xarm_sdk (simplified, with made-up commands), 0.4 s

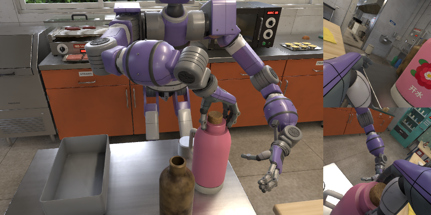R 520 51 248, 2 0 -100, -31 95 0, 58, tips 15 8 124, 21 82 126, 4 80 126, -13 76 121. L 526 193 44, -3 -92 -40, -99 9 -14, 96, tips 15 31 112, 21 -123 112, 4 -124 113, -13 -125 110. Base. Camera 1068 -177 633, -86 11 -50, 13 99 0
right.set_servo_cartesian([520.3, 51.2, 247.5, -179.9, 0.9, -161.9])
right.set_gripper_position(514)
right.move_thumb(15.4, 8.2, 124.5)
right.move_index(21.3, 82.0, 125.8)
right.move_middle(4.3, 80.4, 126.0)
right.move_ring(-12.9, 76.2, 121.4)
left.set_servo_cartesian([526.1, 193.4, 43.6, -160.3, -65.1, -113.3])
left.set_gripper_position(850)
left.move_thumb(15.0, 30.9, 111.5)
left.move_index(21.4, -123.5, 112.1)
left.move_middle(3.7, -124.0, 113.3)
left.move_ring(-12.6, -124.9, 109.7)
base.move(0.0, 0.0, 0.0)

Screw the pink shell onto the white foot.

right.set_servo_cartesian([521.0, 49.6, 239.2, -180.0, 0.9, -183.9])
right.set_gripper_position(375)
right.move_thumb(16.2, 32.3, 121.3)
right.move_index(20.4, 72.3, 124.6)
right.move_middle(4.3, 76.2, 124.1)
right.move_ring(-12.8, 77.9, 121.4)
left.set_servo_cartesian([526.2, 193.4, 43.5, -160.3, -65.1, -113.2])
left.move_thumb(15.0, 31.1, 111.4)
left.move_index(21.3, -123.4, 112.6)
left.move_middle(3.7, -124.1, 113.2)
base.move(0.0, -0.2, 0.0)
